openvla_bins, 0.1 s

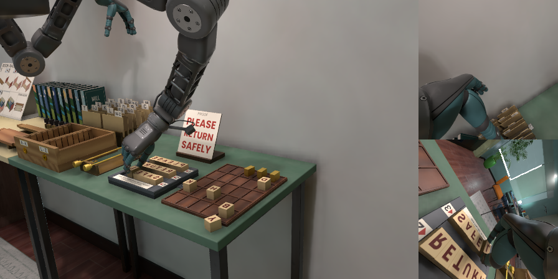R -216 80 1053, -34 75 57, -63 27 -73, 14, tips 14 27 124, 15 66 125, 7 45 62, -10 43 56. L -319 -385 1326, 6 95 31, -63 27 -73, 96, tips 15 12 123, 21 -106 124, 4 -106 125, -13 -107 122. Camera 1235, -6 -95 -31

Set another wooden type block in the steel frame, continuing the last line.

128 129 129 128 128 128 0 128 125 129 127 132 129 128 128 128 128 128 128 128 128 128 128 128 128 255 128 128 128 128 128 128 128 128 128 128 128 128
